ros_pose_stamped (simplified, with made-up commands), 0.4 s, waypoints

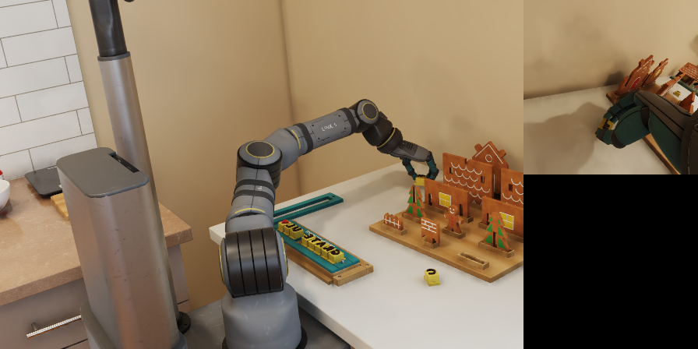R 631 223 34, 33 18 -93, 51 -86 1, 18, tips 13 24 104, 18 53 105, 4 55 105. Base. Camera -356 -877 618, 43 83 -35, 86 -49 -12
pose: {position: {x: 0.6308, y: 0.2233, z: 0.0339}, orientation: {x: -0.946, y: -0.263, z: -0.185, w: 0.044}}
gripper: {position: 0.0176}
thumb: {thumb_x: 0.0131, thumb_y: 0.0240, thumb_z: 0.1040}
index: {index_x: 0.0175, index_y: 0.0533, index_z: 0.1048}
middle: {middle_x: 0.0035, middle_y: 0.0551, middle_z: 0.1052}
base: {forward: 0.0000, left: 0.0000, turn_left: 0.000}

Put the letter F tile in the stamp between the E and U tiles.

pose: {position: {x: 0.5855, y: 0.2160, z: 0.0969}, orientation: {x: -0.828, y: -0.538, z: -0.156, w: -0.029}}
gripper: {position: 0.0028}
thumb: {thumb_x: 0.0149, thumb_y: 0.0422, thumb_z: 0.0981}
index: {index_x: 0.0173, index_y: 0.0412, index_z: 0.1016}
middle: {middle_x: 0.0037, middle_y: 0.0472, middle_z: 0.1022}
base: {forward: -0.0001, left: 0.0001, turn_left: 0.000}
